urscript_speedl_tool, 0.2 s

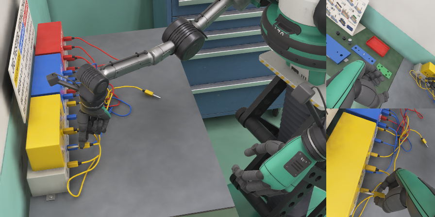R -244 827 898, -25 87 -43, 7 46 89, 1, tips 15 36 124, 16 60 125, 7 45 63, -10 43 56, -22 42 51. L 134 621 608, -48 57 67, 55 -40 73, 25, tips 15 -26 124, 21 -67 126, 4 -67 125, -12 -68 122, -27 -69 109. Base. Camera 939, -2 62 78, 100 3 0

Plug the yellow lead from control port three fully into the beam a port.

speedl(in_tool([0.000, 0.000, 0.000, 0.00, 0.00, 0.00]), a=5) # right
rq_move(255) # right
set_thumb([0.000, 0.000, 0.000]) # right
set_index([0.000, 0.000, 0.000]) # right
set_middle([0.000, 0.000, 0.000]) # right
set_ring([0.000, 0.000, 0.000]) # right
set_little([0.000, 0.000, 0.000]) # right
speedl(in_tool([0.000, 0.000, 0.000, 0.00, 0.00, 0.00]), a=5) # left
rq_move(187) # left
set_thumb([0.000, 0.000, 0.000]) # left
set_index([0.000, 0.000, 0.000]) # left
set_middle([0.000, 0.000, 0.000]) # left
set_ring([0.000, 0.000, 0.000]) # left
set_little([0.000, 0.000, 0.000]) # left
set_base([0.000, 0.000, 0.00])
